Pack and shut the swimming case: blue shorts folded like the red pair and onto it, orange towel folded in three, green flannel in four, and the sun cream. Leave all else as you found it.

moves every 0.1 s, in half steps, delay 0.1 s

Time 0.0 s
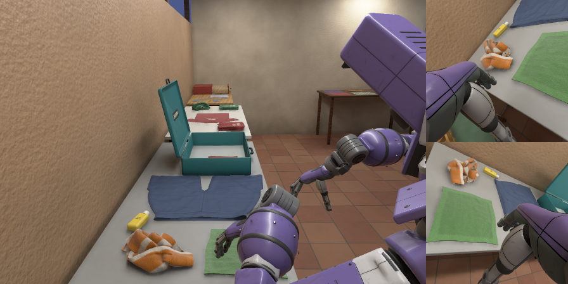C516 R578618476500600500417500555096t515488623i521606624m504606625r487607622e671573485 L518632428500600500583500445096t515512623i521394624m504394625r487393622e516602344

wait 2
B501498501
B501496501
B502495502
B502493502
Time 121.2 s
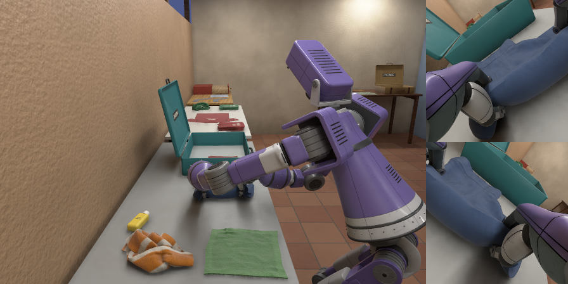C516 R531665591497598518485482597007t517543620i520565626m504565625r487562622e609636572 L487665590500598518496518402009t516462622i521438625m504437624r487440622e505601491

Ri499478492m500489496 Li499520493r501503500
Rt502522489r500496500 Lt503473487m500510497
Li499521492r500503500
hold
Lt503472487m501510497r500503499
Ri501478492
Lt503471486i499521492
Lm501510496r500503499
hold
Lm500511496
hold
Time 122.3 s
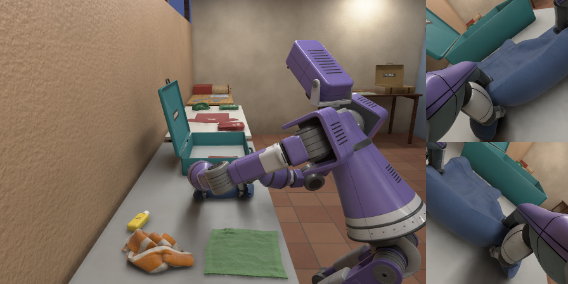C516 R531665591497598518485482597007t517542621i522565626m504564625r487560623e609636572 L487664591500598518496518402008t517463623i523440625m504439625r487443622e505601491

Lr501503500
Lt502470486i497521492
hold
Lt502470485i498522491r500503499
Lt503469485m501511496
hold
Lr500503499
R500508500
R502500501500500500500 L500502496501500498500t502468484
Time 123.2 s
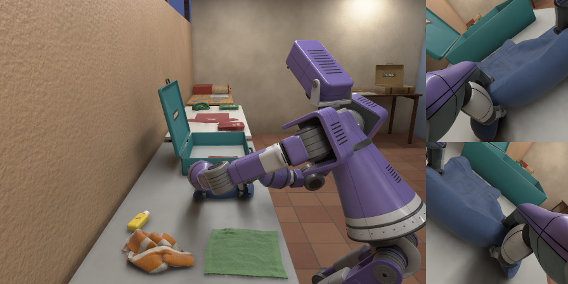C516 R531665591497598518485482597007t517542621i522565626m504564625r487560623e609636572 L487664590500598518496518402008t518463624i525441626m505440625r487444622e505601491

R501488503504500500500 L501492498503500499500r501503499
R501480503504500500500i498478492e496494512 L499484502503500499500
R498474504504500500500 L500476504503500499500i495521491
R500472504504500500500t502523489 L500472504504500500500m500510495
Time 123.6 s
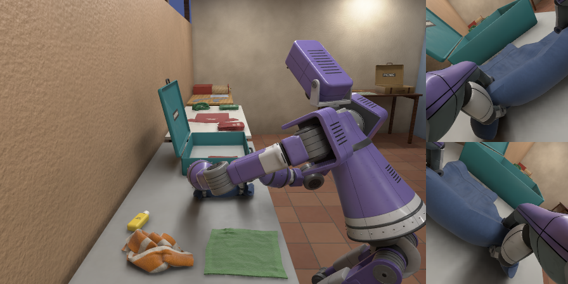C516 R531662592497598520485480597007t517542621i521565626m504564625r487559623e609636573 L487662591501598520496520402007t518463623i525441626m505441625r487445622e505600490

R500470504504500500500i500477491m500490496 L499470506504500500500
R500464509508500502500 L498464508507498499500i497522491m500510496
R501458512510498503500r501498499 L500456513512498499500
R502454514511498501500 L502454514512498499500
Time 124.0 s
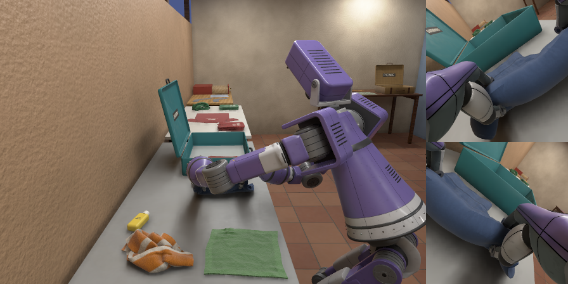C516 R531654594496597525485475596007t518542621i522565626m504564625r487559623e608635575 L486655593501597525497525403006t518463623i526442626m505441625r488445622e504598488

R502454514511498501500 L504454515509498500500t501467484m500510495r500503499e493484496
R502456514510498503500t501523488r500498499 L502454514509498500500e491480496
R503456517510498503500 L503454513509498500500m500511496r500503500e492482494
R503454517509498500500 L503454508509498500500e495486493
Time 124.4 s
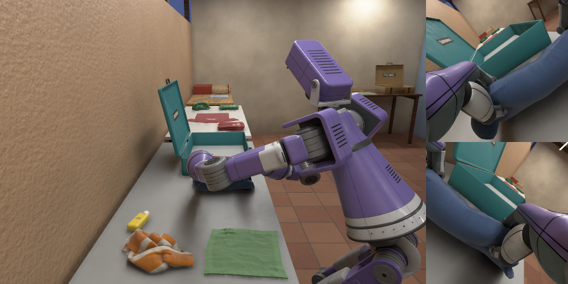C516 R531646597494595531484468593007t518543621i522565626m503563625r488559622e607633578 L487646596500595531499531405006t519464624i529443626m504442625r487446622e502595487

R501452516509498500500 L501452507511498501500e495488491
R501450516508494502500m501489496 L503450504509494500500t501466483m501510495r500503499e492480485
R503448517508488502500t501523489 L503448499507488499500t501465483
R505444518507486504500e506482534 L506444496507486499500
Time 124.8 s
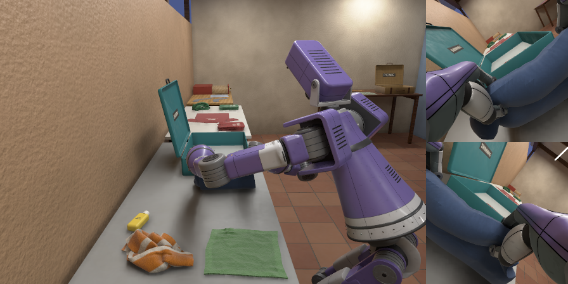C516 R531634601492592537480462590006t518543621i522565626m504563625r487559622e605630583 L487634598499592538503538408006t519464624i529443626m504443625r487446623e501591485

R505444518505486503500e507480535 L507444495506486501500
R504446515506484501500e505482531 L507446495506486501500m500511495
R503444517506484501500i498476491e503482530 L508442493506484501500i491520491
R504444515505486503500e504482529 L512444490506484501500
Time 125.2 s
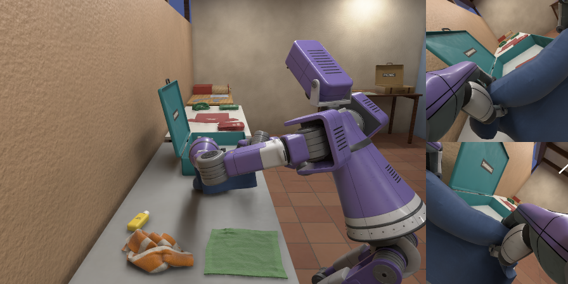C516 R532622605486591540470458586006t519543621i522565626m504563625r487558622e606626590 L488622597494591542512542410006t519463624i529443626m504443625r487447623e499587481

R504444515505486503500r500498500 L510444489506486501500
R504464511504490500500 L506464492504490500500i489519492r501503499
hold
L500500500
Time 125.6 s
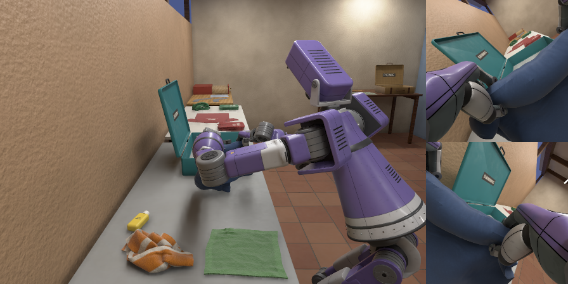C516 R533613607482589541464455582006t519544621i521566626m504563625r487558622e607622595 L490613595490589544520545413005t519464624i530444626m503443625r487447623e499587478

Lr500503499
hold
Li489520491
hold
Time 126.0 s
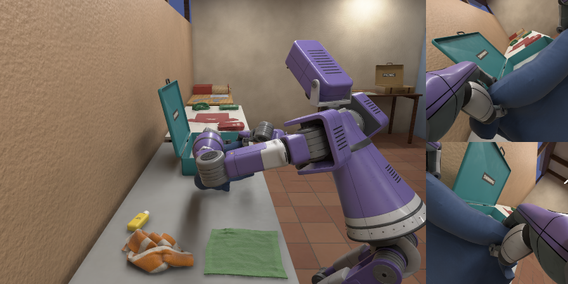C516 R533613608482589542464455582006t519544621i521566626m504563625r487557622e607622595 L490613595490589544520545413005t519464624i530444626m503443625r487447623e499587478

hold
Lt501464483
hold
Lt501464482m502511495
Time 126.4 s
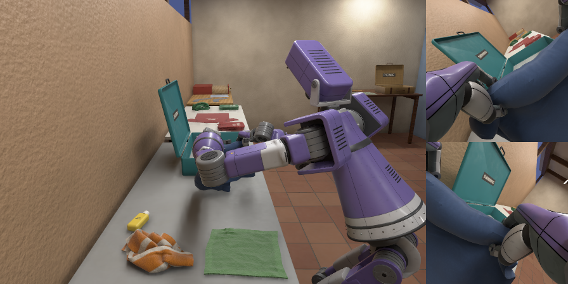C516 R533613608482589542464455582006t519544621i521566626m504563625r487557622e607622595 L490613595490589544520545413005t519464624i530444626m503443625r487447623e499587478

hold
Lr500503499
Lt501464482m500512494
hold
